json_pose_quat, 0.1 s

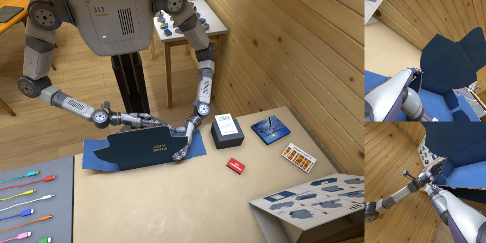R 250 55 876, -54 84 -11, 84 52 -14, 29, tips 55 104 74, 27 144 96, 3 153 103, -17 142 101, -40 123 85. L 446 99 865, 0 -99 -17, -100 -1 6, 96, tips 25 29 113, 20 -122 114, 3 -123 114, -12 -123 111, -29 -119 90. Base. Camera 919 12 1646, -58 18 -80, 28 96 2
{"right": {"position": [0.250, 0.055, 0.876], "rotation": [0.607, -0.404, -0.626, -0.277], "gripper": 0.029, "thumb": [0.055, 0.104, 0.074], "index": [0.027, 0.144, 0.096], "middle": [0.003, 0.153, 0.103], "ring": [-0.017, 0.142, 0.101], "little": [-0.040, 0.123, 0.085]}, "left": {"position": [0.446, 0.099, 0.865], "rotation": [0.468, 0.558, -0.524, 0.442], "gripper": 0.096, "thumb": [0.025, 0.029, 0.113], "index": [0.020, -0.122, 0.114], "middle": [0.003, -0.123, 0.114], "ring": [-0.012, -0.123, 0.111], "little": [-0.029, -0.119, 0.090]}, "base": [0.000, 0.000, 0.000]}

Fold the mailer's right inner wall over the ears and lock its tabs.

{"right": {"position": [0.243, 0.046, 0.877], "rotation": [0.604, -0.405, -0.628, -0.276], "gripper": 0.030, "index": [0.027, 0.144, 0.097], "middle": [0.004, 0.155, 0.099], "ring": [-0.018, 0.145, 0.097]}, "left": {"position": [0.444, 0.098, 0.859], "rotation": [0.461, 0.553, -0.530, 0.447], "thumb": [0.016, 0.030, 0.113], "index": [0.021, -0.121, 0.114], "middle": [0.003, -0.122, 0.115], "ring": [-0.012, -0.124, 0.111]}}
